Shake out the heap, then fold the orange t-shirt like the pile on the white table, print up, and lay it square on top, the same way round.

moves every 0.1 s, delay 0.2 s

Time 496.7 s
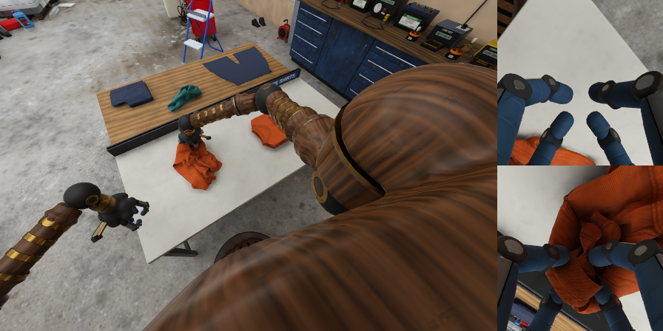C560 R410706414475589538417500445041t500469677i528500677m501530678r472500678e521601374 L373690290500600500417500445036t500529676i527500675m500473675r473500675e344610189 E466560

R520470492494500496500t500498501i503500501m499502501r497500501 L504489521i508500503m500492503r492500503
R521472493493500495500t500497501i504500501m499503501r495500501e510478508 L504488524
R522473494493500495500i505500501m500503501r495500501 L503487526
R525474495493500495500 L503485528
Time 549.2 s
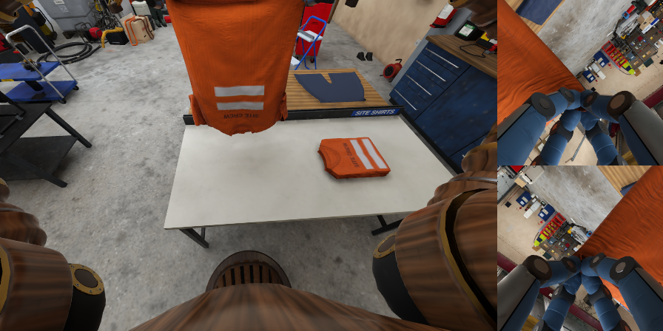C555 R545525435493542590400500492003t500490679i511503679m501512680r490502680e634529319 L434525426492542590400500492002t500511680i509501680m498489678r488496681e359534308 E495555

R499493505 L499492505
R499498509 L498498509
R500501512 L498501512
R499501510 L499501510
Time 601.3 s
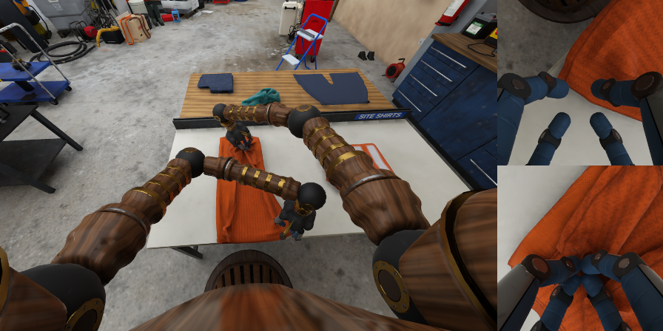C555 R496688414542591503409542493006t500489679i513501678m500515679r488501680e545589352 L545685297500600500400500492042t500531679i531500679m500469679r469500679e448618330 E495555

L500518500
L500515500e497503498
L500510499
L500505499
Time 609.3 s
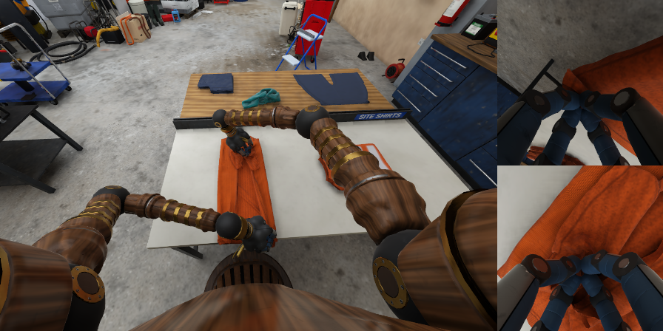C555 R498690404542591504409542493006t500489679i513501678m500514679r488501680e554590352 L522691284554584504416554493000t500511678i511498678m499491681r487497678e383632301 E495555

hold
hold
R501499498
Lm501545461
R500498499t500526480i465499472m500464471r539499469 L500498499t500475482i465502471m501538468r536503472
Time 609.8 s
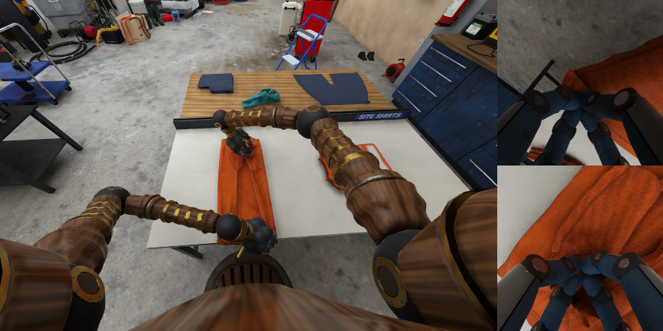C555 R498689404542591503409542493006t500489679i513501678m500514679r488501680e554590352 L522691284554584504416554493000t500511678i511498678m499491681r487497678e383633301 E495555

R499497500t500508491i486499488m500484487r516499486 L500496499t500494493i487502488m501515485r515503488
R499497500t500487499i509499499m500508498r491499497 L499496499t500513499i511502498m501485499r491503498
R500497500t500482500i516500501m500515500r483499499 L499497499t500519501i519501501m501477501r483503501
Rt500481502i519500504m500518503r481500502 Lt500520503i521500503m501476502r481502503
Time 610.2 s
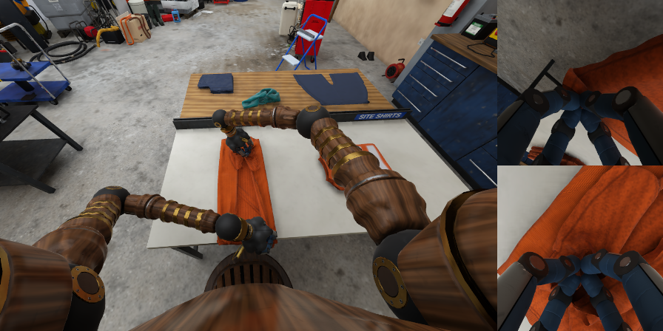C555 R497689404542591503409542493009t500486677i514500675m500515676r486500677e553590352 L522690284554584504416554493003t500513676i512500676m500491676r486499676e382632301 E495555

Rt500491501i512500503m500512503r487500503 L501499499t500509502i513500503m500488501r488500503
R500496499t500499500i504500501m500504501r496500501 L500496500500500502500i504500501m500497500r497500501
R498490499500500502500 L498490501500500504500t500499500
R496482500500500504500t500501500i499500500m500499500r501500500e505489503 L496484504500500506500t500499500i499500500
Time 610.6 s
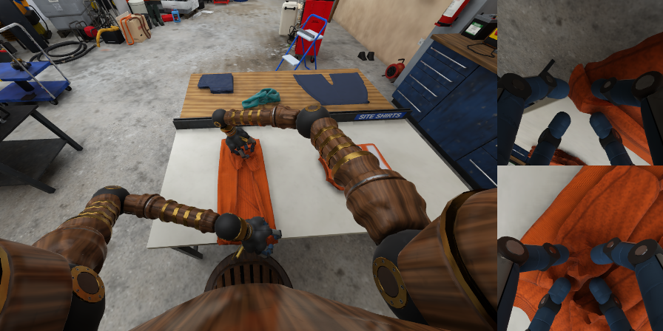C555 R497688404542591503409542493042t500469679i531500679m500531679r469500679e553589352 L521689284553585504416553493042t500531679i531500679m500469679r469500679e383632302 E495555

R496475500499500504500 L494477507500500506500
R496473500499500504500 L492476508500500506500
R496477499500500504500 L491478508500500506500
R500483498500500504500 L489483510499500506500
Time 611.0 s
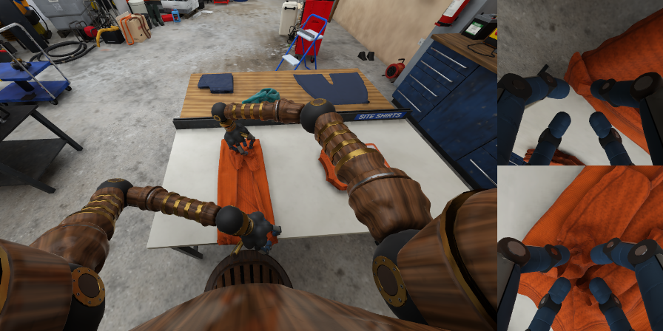C555 R494679404536593503407537492040t500470679i530500679m500530679r470500679e557584354 L518680287546589504412546493041t500530679i530500679m500470679r470500679e386628308 E495555

R505488497499500505500 L486488512499500506500
R512491494499500506500 L483491515500500506500
R517492490499500506500e530497499 L479492517500500506500
R523493487499500506500 L475492519500500506500
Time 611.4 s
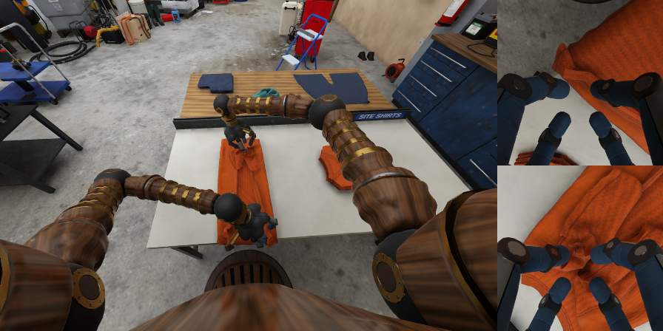C555 R496673403529596503405530492040t500470679i530500679m500530679r470500679e566582354 L511674292538592503408538493041t500530679i530500679m500470679r470500679e385620313 E495555

R527493485499500506500 L471492521500500506500
R530493483499500506500 L469493523499500506500
R531494481499500506500e544500489 L467494525499500506500e475469498
R533495479499501505500 L466494527500500506500
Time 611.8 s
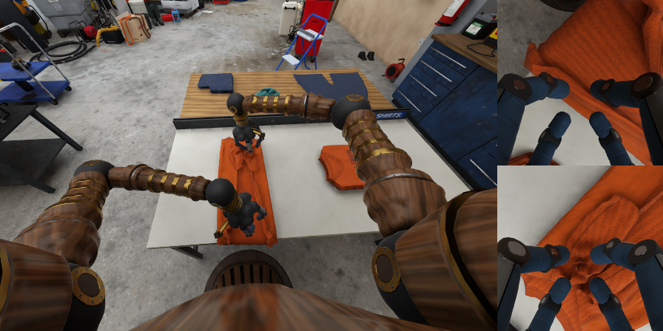C555 R507670397521598502403521492040t500470679i530500679m500530679r470500679e585581351 L499671302530595502405530492041t500530679i530500679m500470679r470500679e375609314 E495555

R533495478499501505500 L466495529500500506500
R532495476499500506500 L466495529499499506500
R531496475499500506500 L467495530499499507500
R528497475498500505500e538503479 L469496530500500507500
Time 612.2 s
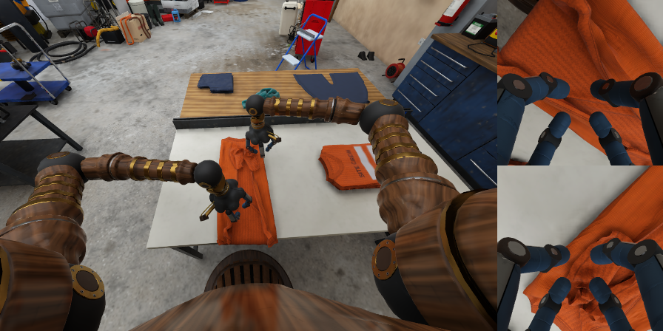C555 R521668388512599502401512492040t500470679i530500679m500530679r470500679e606581343 L483668315522598501403522492041t500530679i530500679m500470679r470500679e364597311 E495555

R524498475498500505500e533502480 L471497531500500506500
R518498476499500505500 L474498530500500506500
R513499476499500506500 L477498530500500506500
R508499476 L480499531500500505500
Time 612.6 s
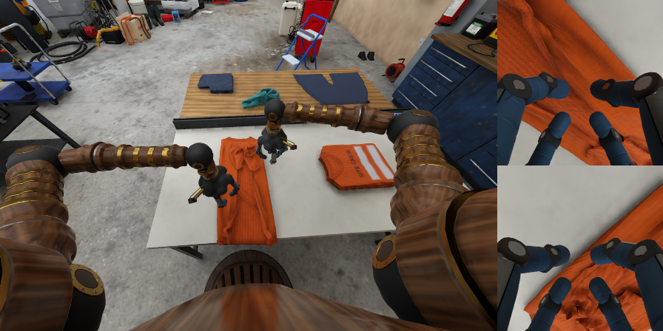C555 R530667378505600501400505492040t500470679i530500679m500530679r470500679e619582336 L471667327514599501401514492041t500530679i530500679m500470679r470500679e360589309 E495555

R503499475 L482500531500500504500e499488503
R498500474499500500500 L483500532e500488503
R495501473 L483499534501500502500
R493501472 L483499535
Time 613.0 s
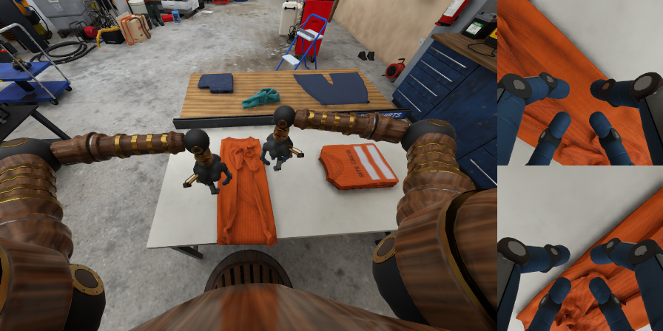C555 R532667366500600500400500492040t500470679i530500679m500530679r470500679e628585328 L461668343507600500401507492041t500530679i530500679m500470679r470500679e358582310 E495555

R491500471 L484499536500500502500
R489500471e497504502 L484499536500500502500
R488501471e496504503 L485499536501500502500
R487502470e492505505 L487499536501500502500
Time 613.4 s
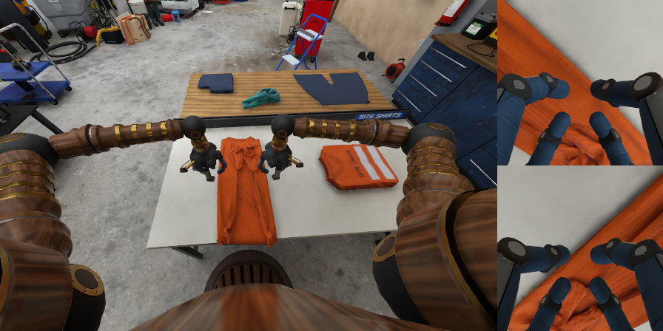C555 R528668354500600500400500492040t500470679i530500679m500530679r470500679e628587327 L454667359505600499400505492041t500530679i530500679m500470679r470500679e359580312 E495555

R486501470 L488499536
R485501471 L489500534501499502500e512496512
R485502471 L491500532e514497513
R485502472 L493499531501500502500e514497513
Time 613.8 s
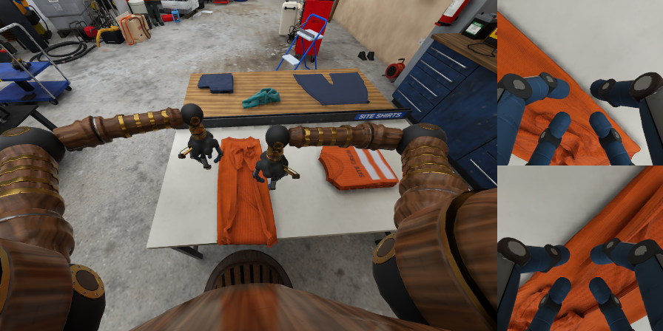C555 R522669342500600500400500492040t500470679i530500679m500530679r470500679e625590329 L449667375502600499400502492041t500530679i530500679m500470679r470500679e363578316 E495555

R485501474 L494499529
R485502475 L496499528501500501500
R484502476 L498499526501500501500
R483502476 L499500524
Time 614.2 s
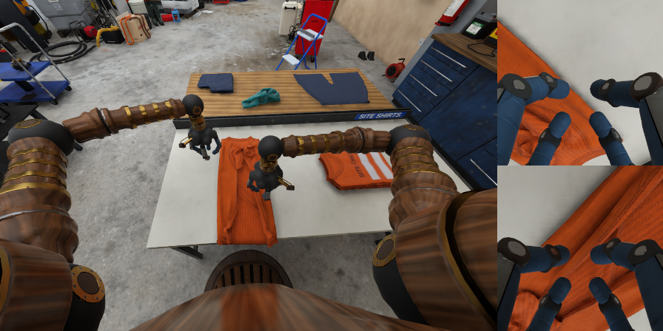C555 R515669330500600500400500492040t500470679i530500679m500530679r470500679e619594332 L446667389501600500400501492041t500530679i530500679m500470679r470500679e369577321 E495555

R482502476 L500501524e517501512
R482502477 L501502524e518499513
R481503477 L502502523e519502513
R480503477 L503503523
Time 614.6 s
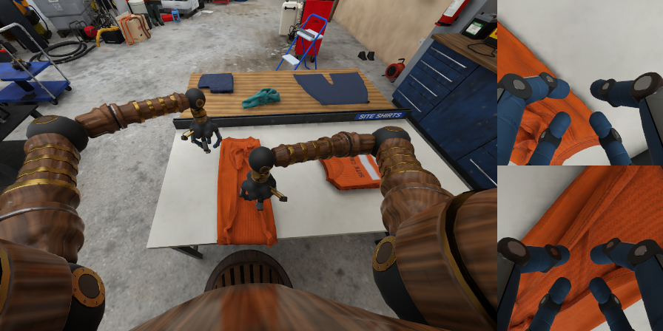C555 R508671320500600500400500492040t500470679i530500679m500530679r470500679e610599336 L446668400500600500400500492041t500530679i530500679m500470679r470500679e376577326 E495555

R479502478 L504503523
R478503478 L505504521
R477503478 L505504521
R476503478 L507504520
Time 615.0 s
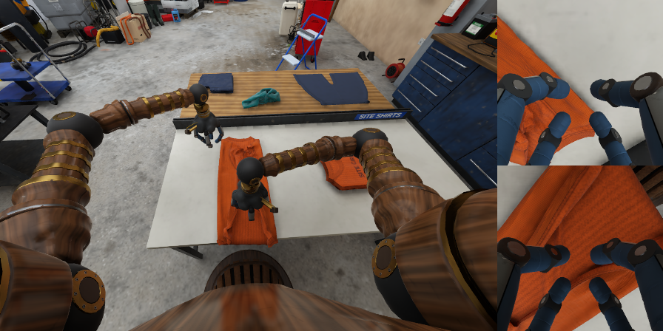C555 R498672311501600500400500492040t500470679i530500679m500530679r470500679e597604340 L448670411500600499400500492041t500530679i530500679m500470679r470500679e384579330 E495555

R475504479 L508505519
R474504479e467509504 L510506519e527503513
R474504480e467508504 L511506518
R473504480e466510502 L512505517
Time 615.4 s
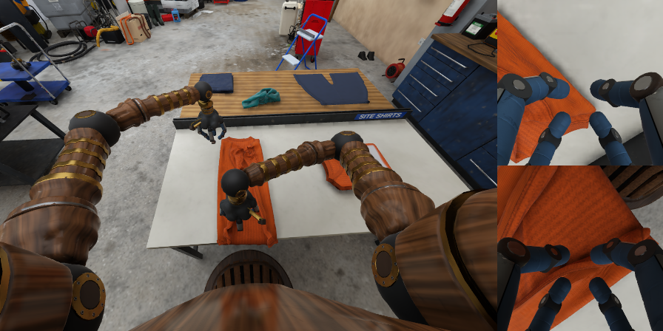C555 R487674302501600500400501492040t500470679i530500679m500530679r470500679e582609342 L451673420500600499400500492041t500530679i530500679m500470679r470500679e394581335 E495555

R473504480e466511500 L513506516
R472504481e466509499 L515506515
R471504482 L516506514
R479503487 L512504510
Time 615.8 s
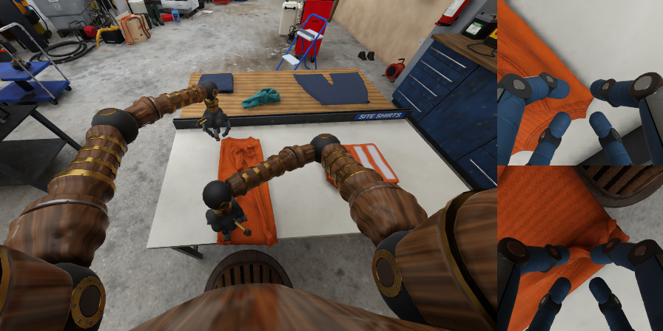C555 R477676295501600500400501492040t500470679i530500679m500530679r470500679e569613343 L456675427500600499400500492041t500530679i530500679m500470679r470500679e402582338 E495555

R491501493 L506502503
hold
hold
hold
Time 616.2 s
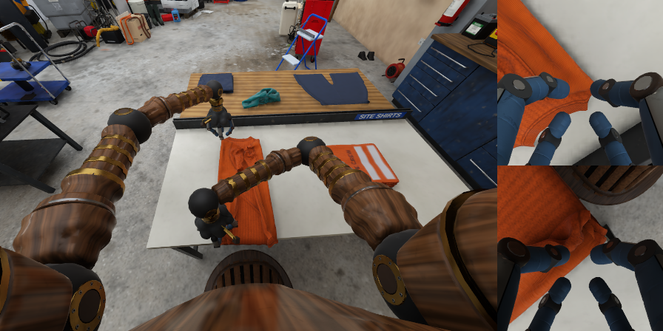C555 R469677290501600500400501492040t500470679i530500679m500530679r470500679e557615342 L460678430500600500400500492041t500530679i530500679m500470679r470500679e411584340 E495555

hold
L500498499
R501499500 L501498499
L501498499
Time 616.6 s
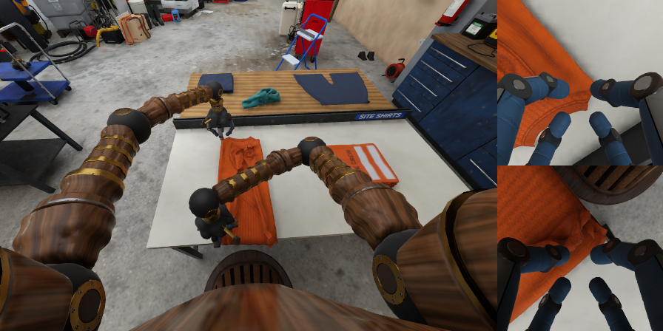C555 R469677290500600500400500492040t500470679i530500679m500530679r470500679e558615342 L460677430500600500400500492041t500530679i530500679m500470679r470500679e411584340 E495555

hold
hold
R505507510
R508514520
R509516522
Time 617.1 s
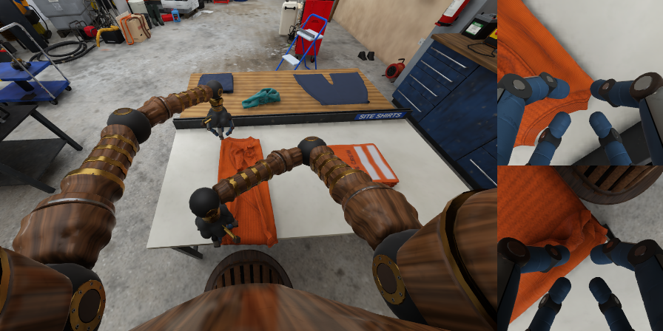C555 R469677291500600500400500492040t500470679i530500679m500530679r470500679e560615342 L460677431500600500400500492041t500530679i530500679m500470679r470500679e411583340 E495555

R508515519
R505513514
R504513508
R502513503
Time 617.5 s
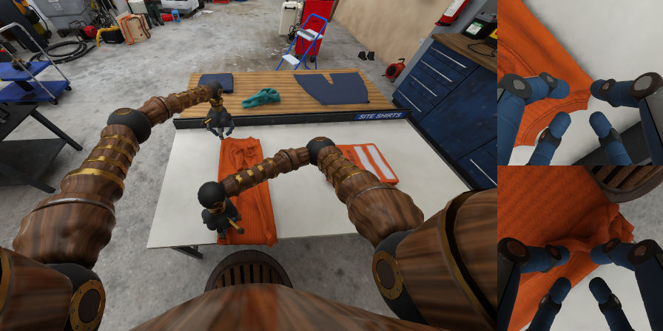C555 R473684300500600500400500492040t500470679i530500679m500530679r470500679e568615341 L460677430500600500400500492041t500530679i530500679m500470679r470500679e411583340 E495555

R501512500
R500512499e502501499
R500511500
R500508500
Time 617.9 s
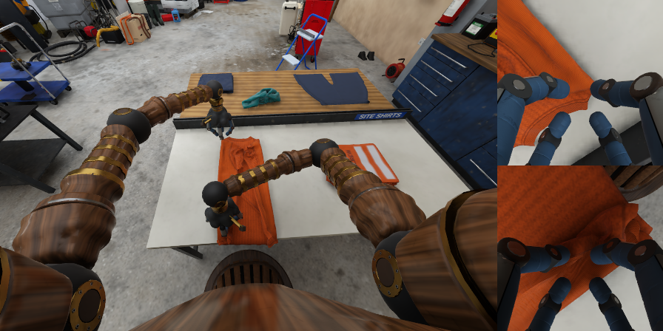C555 R473690302500600500400500492040t500470679i530500679m500530679r470500679e569617341 L460677430500600500400500492041t500530679i530500679m500470679r470500679e411583340 E495555

R501505498
R501503498
R501501497
R501501496i502500501
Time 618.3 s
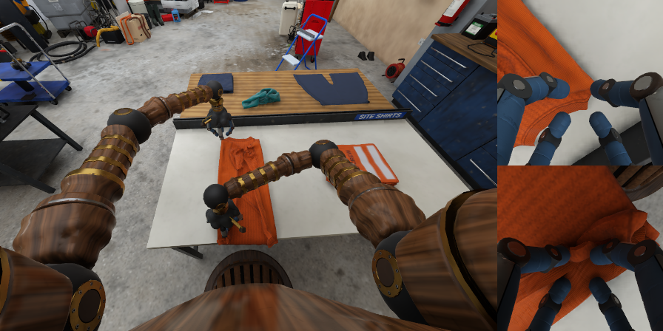C555 R473694302500600500400500492039t500471679i528500678m500529679r470500679e569618340 L460677430500600500400500492041t500530679i530500679m500470679r470500679e411584340 E495555

R501501494
R502500492i503500501m500501500
R502500490i504500502
R502501489t500499501
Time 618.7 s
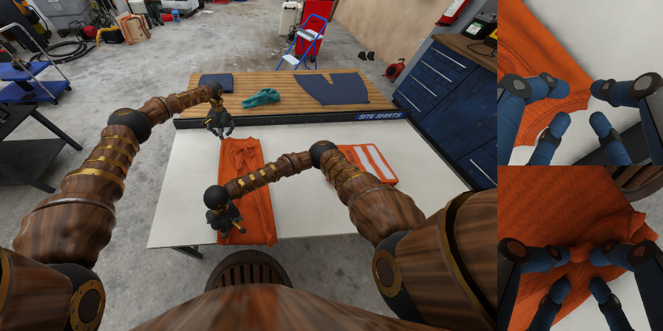C555 R473694301500600500400500492039t500471679i528500678m500529679r470500679e569618340 L460678430500600500400500492041t500530679i530500679m500470679r470500679e411584340 E495555

R501501488i504500502
R501500487
R502501486i505500502
R502501485
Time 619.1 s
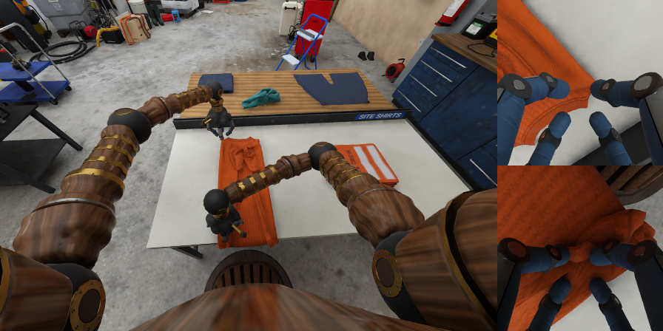C555 R474694297500600500400500492040t500470679i528500678m500530679r470500679e568620339 L460677430500600500400500492041t500530679i530500679m500470679r470500679e411584340 E495555

R502501486
R502501490i505500502
hold
Ri505500502
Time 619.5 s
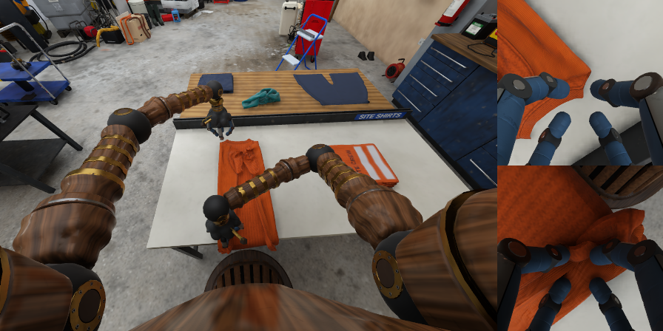C555 R475694292500600500400500492040t500470679i529500678m500530679r470500679e567622338 L460677431500600500400500492041t500530679i530500679m500470679r470500679e411584340 E495555

hold
hold
Ri506500502
hold
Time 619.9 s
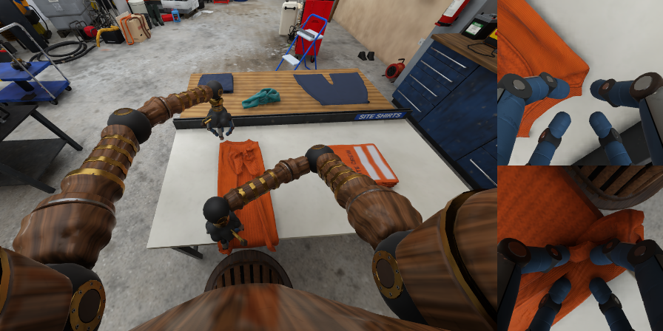C555 R475694291500600500400500492040t500470679i529500679m500530679r470500679e567622338 L460677431500600500400500492041t500530679i530500679m500470679r470500679e411584340 E495555

hold
Rt500499500
hold
hold
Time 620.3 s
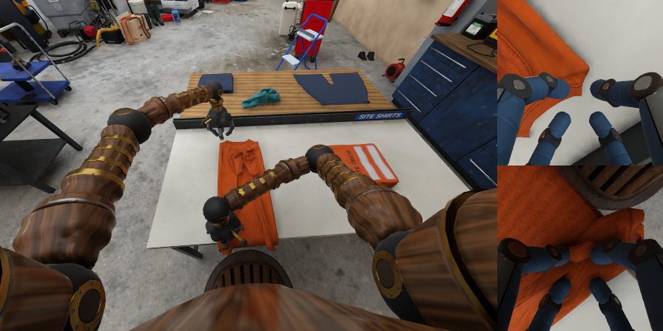C555 R475694291500600500400500492040t500470679i530500679m500530679r470500679e567622338 L460677431500600500400500492041t500530679i530500679m500470679r470500679e411584340 E495555

hold
R501490499t500498500i506500502r499500500
R501478499
R501474500t500499500i502500501e500489507
R501476501i497500499e500488508
R502480502t500501500i496500498
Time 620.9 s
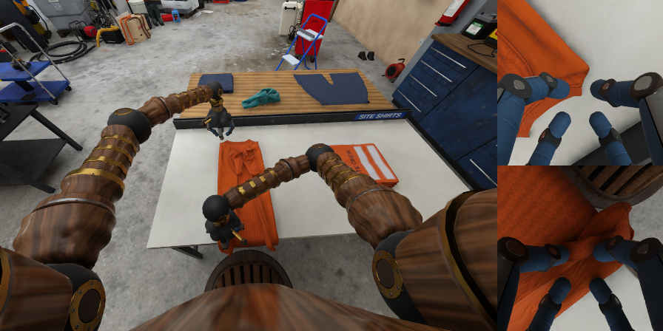C555 R475688291500600500400500492042t500468679i535500680m500530679r470500679e566619340 L460677431500600500400500492041t500530679i530500679m500470679r470500679e411584340 E495555

R502485503
R505488505i498500499
R509491508i499500500
R516493514
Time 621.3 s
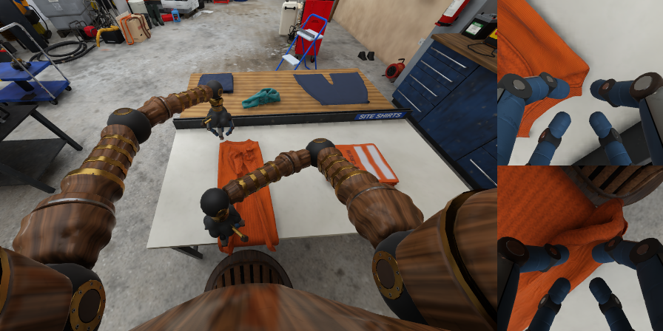C555 R476679293500600500400500492041t500469679i532500679m500530679r469500679e567616342 L460677430500600500400500492041t500530679i530500679m500470679r470500679e411584340 E495555

R521493519
R526493524
R530494528
R533495532
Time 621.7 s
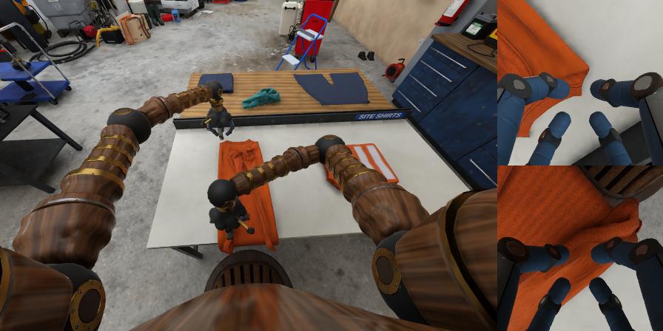C555 R483676300500600500400500492041t500469679i531500679m500530679r469500679e580611342 L460677430500600500400500492041t500530679i530500679m500470679r470500679e411584340 E495555

R535495535e550478494
R535495537
R534495538
R532496540
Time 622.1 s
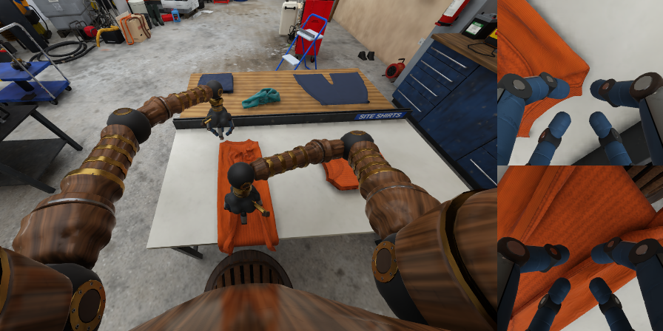C555 R498674315500600500400500492041t500469679i531500679m500530679r469500679e601603339 L460677430500600500400500492041t500530679i530500679m500470679r470500679e410583340 E495555

R529497540
R525497540
R521498539
R514498537e511488497
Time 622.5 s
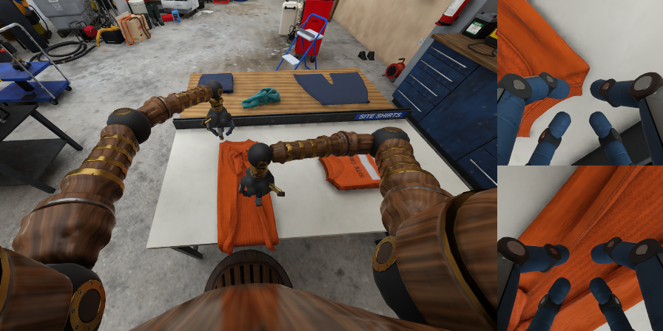C555 R511673333500600499400500492041t500469679i531500679m500530679r469500679e616596333 L460677430500600500400500492041t500530679i530500679m500470679r470500679e410583340 E495555

R507498535e503489502 Lt500501500i501500500m500499500r499500500
R503499533e497494504
R499500531e495497505
R497500532e492496507 L499499498r499500500
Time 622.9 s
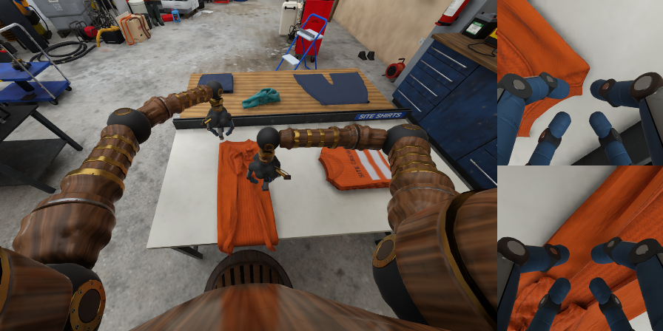C555 R517672349500600499400500492041t500469679i531500679m500530679r469500679e619592333 L460677430500600500400500492041t500531679i530500679m500470679r470500679e410584340 E495555

R497500533e489497508
R498501532e490498507 L499500497
R498501533e489498507 L499500497
R497501533e487498508 L499500497
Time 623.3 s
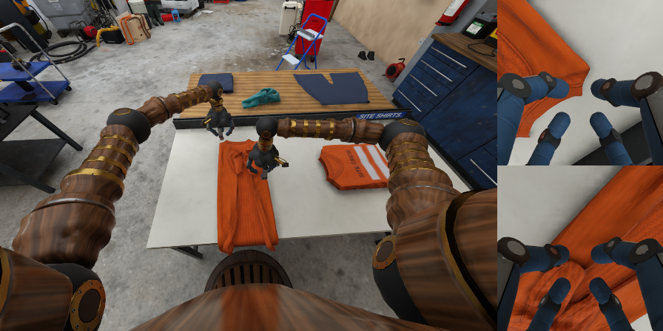C555 R516672362500600499400500492041t500469679i531500679m500530679r469500679e616590335 L460677430500600500400500492042t500531679i531500679m500469679r469500679e410583340 E495555

R497501533e486500508 L499501496
R497502534e486500508 L498501496
R497503535e484499509 L498501496
R498503535e483499509 L498500496
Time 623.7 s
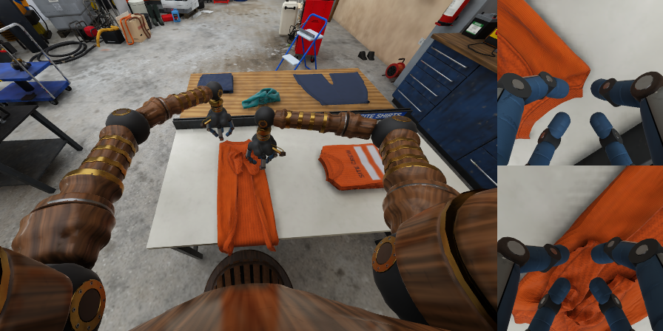C555 R515674379500600499400500492041t500469679i531500679m500530679r469500679e610589339 L459678429500600500400500492042t500531679i531500679m500469679r469500679e409584339 E495555

R497503534e481500509 L499501496
R497503535e479501509 L499501496
R497504536e477502509 L499501496
R497505536e476501509 L499501496
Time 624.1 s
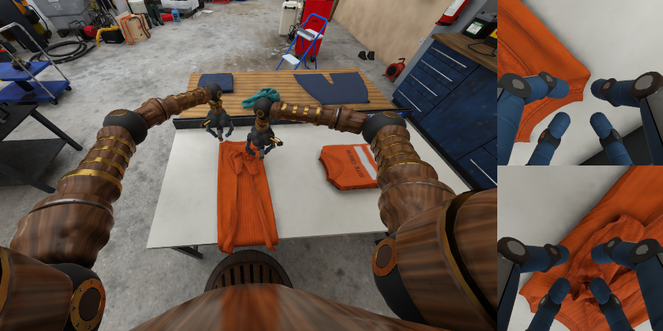C555 R515675395500600499400500492041t500469679i531500679m500530679r469500679e602588343 L459679428500600500400500492042t500531679i531500679m500469679r469500679e407584339 E495555

R497505536 L498501495
R497505537 L498501495
R496506537 L498501496
R496507537 L498502496
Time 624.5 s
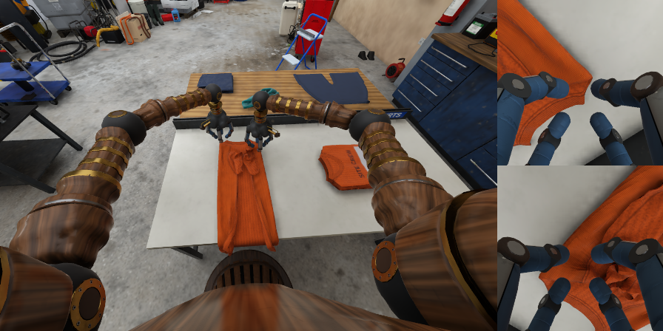C555 R513678411500600499400500492041t500469679i531500679m500530679r469500679e591589347 L458680427500600500400500492042t500531679i531500679m500469679r469500679e406585338 E495555

R496507534e463501508 L498501495
R498503521
L500499498
hold
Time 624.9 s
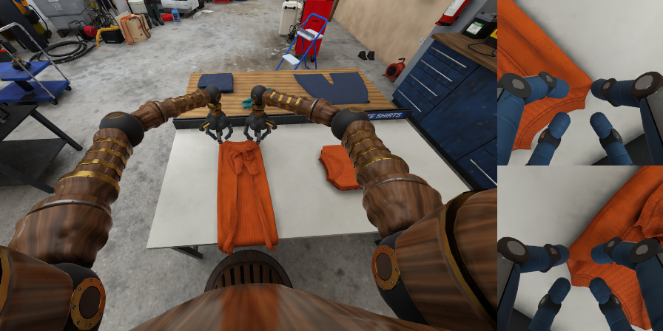C555 R512681427500600498400500492041t500469679i531500679m500530679r469500679e579589350 L458681425500600500400500492042t500531679i531500679m500469679r469500679e404585337 E495555

R501499498
R500501499 L500500499
R499510499 L500509499
R499518499 L500518498
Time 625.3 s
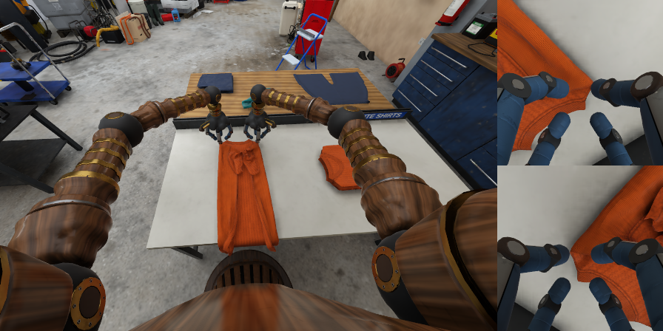C555 R512681428500600500400500492041t500469679i531500679m500530679r469500679e579589350 L458681425500600500400500492042t500531679i531500679m500469679r469500679e404585338 E495555

R499521498 L500521498
R500519498 L501519498500500500500
R500515498 L501515498
R500512498 L500512498e512506502
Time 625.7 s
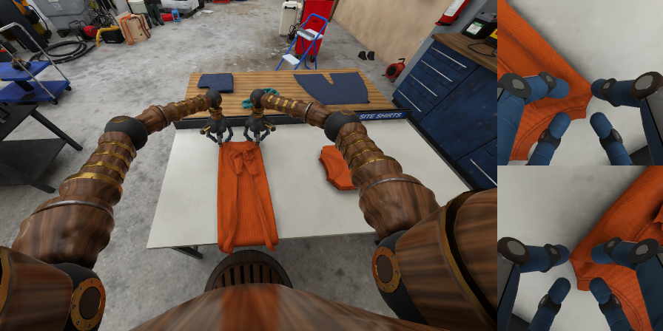C555 R512689428500600499400500492041t500469679i531500679m500530679r469500679e577594349 L458689425500600500400500492042t500531679i531500679m500469679r469500679e407591337 E495555

R500508499 L500508498
R499504499 L500504499
L500502499
R500501499
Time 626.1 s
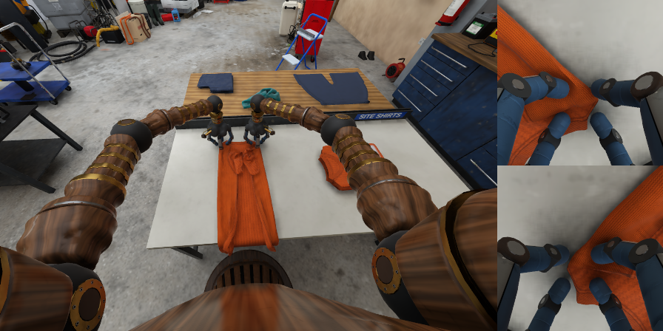C555 R512694428500600500400500492041t500469679i531500679m500530679r469500679e575596348 L458694425500600500400500492042t500531679i531500679m500469679r469500679e409592337 E495555

hold
Rt500503500i498501501m500498500r503500500 Lt500497500i498500501m500503500r503500500
Rt500505500i496501501m500495500r505500500 Lt500494500i496500501m500505500r505500500
Rt500505500r505500500 Li496500500m500505500r505500500
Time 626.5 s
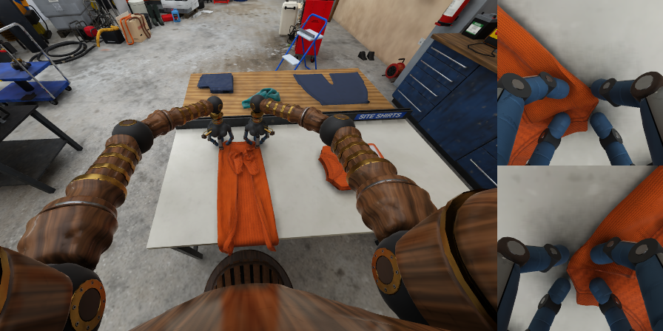C555 R512694428500600499400500492041t500469679i530499678m500530679r469500679e575597349 L458694425500600500400500492042t500531679i531500678m500469679r469500679e409592338 E495555

Rt500505500i495500500m500495500r505500500 Lt500494500i495500500m500506500r506500500
Rt500505500i495500500m500495500r505500500 Lt500494500i495500500m500506500r506500500
Rt500505500i495500500m500495500r506500500 L500500499t500494500i495500500m500506500r506500500
Rt500505500i496500501m500494500r506500500 Lt500494500i495500500m500506500r506500500
